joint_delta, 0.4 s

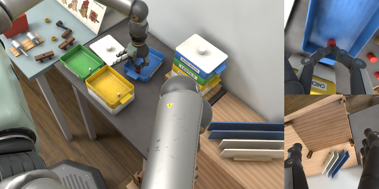R joints 143 50 -132 121 -76 27 63, 448 -291 303, 0 0 -100, 0 100 0, 126, tips 0 -75 145, 23 74 147, 0 74 147, -23 74 147. L joints 92 31 -112 82 -69 5 -83, 586 210 64, 0 -1 -100, 72 -70 0, 0, tips 0 9 146, 23 -102 129, 0 -6 147, -23 -101 131. Torso joints 811. Base. Camera 217 -479 1028, 27 47 -84, 88 -47 2

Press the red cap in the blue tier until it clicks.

L497502499502503497500500t500497498i500505504m500507497r500504503 B500500500
